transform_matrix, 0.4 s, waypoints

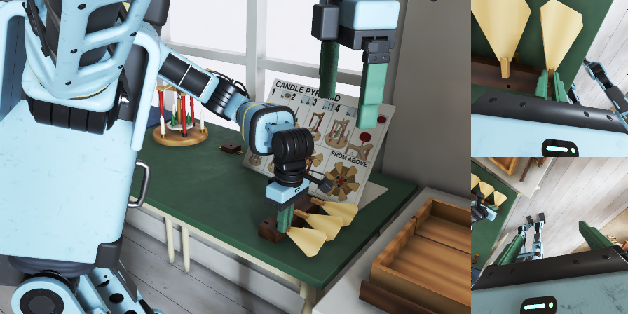R 352 -320 456, 0 0 -100, 0 -100 0, 110. L 396 34 46, -3 4 -100, -77 -64 0, 9. Base. Camera 129 -806 613, 16 90 -41, 98 -18 0
right matrix: 1.000 -0.001 0.000 0.352 -0.001 -1.000 0.001 -0.320 0.000 -0.001 -1.000 0.456; gripper: 0.110
left matrix: 0.642 -0.766 -0.029 0.396 -0.766 -0.642 0.036 0.034 -0.047 -0.001 -0.999 0.046; gripper: 0.009
base: 0.000 0.000 0.000

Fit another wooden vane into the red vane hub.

right matrix: 1.000 -0.001 0.000 0.352 -0.001 -1.000 0.000 -0.320 0.000 0.000 -1.000 0.456
left matrix: 0.705 -0.709 -0.040 0.393 -0.708 -0.706 0.032 0.048 -0.051 0.006 -0.999 0.104; gripper: 0.000
